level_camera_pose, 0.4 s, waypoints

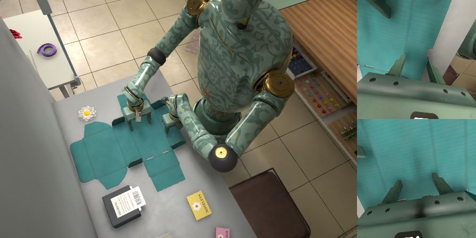R -94 1100 538, 11 97 -22, -90 0 -44, 78. L 59 1081 514, -6 100 -5, 90 7 43, 56. Base. Camera 1117, 7 88 46, 100 -8 0
R477775385511597478410500456078 L515770379494600495590507543056 B500500500

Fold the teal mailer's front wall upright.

R477778385511597478410500456079 L516773379492600495589509544053
